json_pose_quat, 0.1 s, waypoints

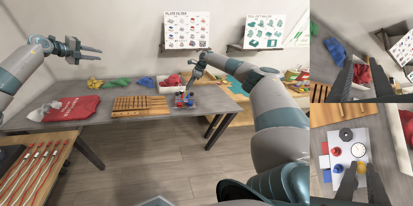R 737 -509 154, 15 22 -96, 83 -56 0, 20. L 907 91 416, 57 -74 -35, -3 -45 89, 34. Base. Head -18 41. Camera 137 -28 615, 72 -24 -66, -31 -95 0
{"right": {"position": [0.737, -0.509, 0.154], "rotation": [0.064, -0.876, -0.463, -0.118], "gripper": 0.020}, "left": {"position": [0.907, 0.091, 0.416], "rotation": [0.504, 0.810, 0.145, 0.264], "gripper": 0.034}, "base": [0.000, 0.000, 0.000], "head": [-0.319, 0.712]}

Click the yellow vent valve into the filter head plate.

{"right": {"position": [0.737, -0.509, 0.141], "rotation": [0.059, -0.877, -0.461, -0.119], "gripper": 0.011}, "left": {"position": [0.906, 0.091, 0.416], "rotation": [0.500, 0.812, 0.142, 0.265]}, "base": [0.000, 0.000, -0.001], "head": [-0.312, 0.711]}
